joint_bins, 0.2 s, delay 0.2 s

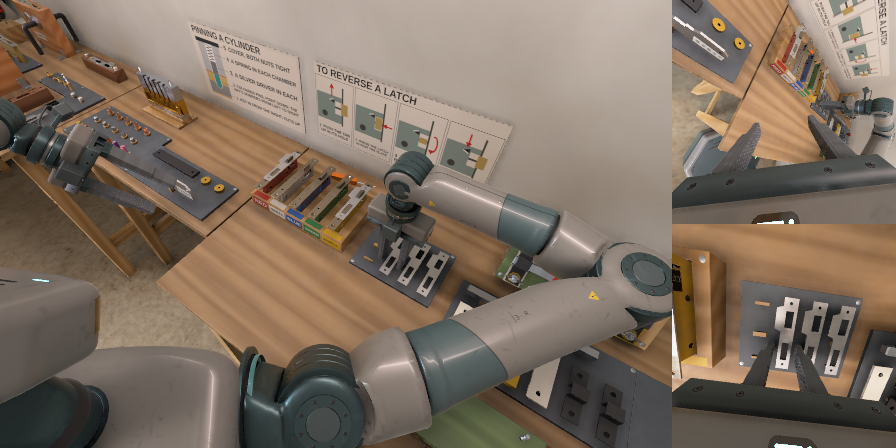R joints 127 80 -120 133 -82 91 92, 398 -415 869, 0 0 -100, -65 -76 0, 37. L joints 106 52 -84 122 -57 57 69, 484 69 1043, 1 -70 -71, 0 -71 70, 88. Torso joints 559. Base. Camera -21 -252 1537, 62 -5 -78, -9 -100 -1

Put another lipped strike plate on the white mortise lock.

128 128 128 129 127 128 128 52 128 128 128 128 128 128 128 175 128 128 128 128
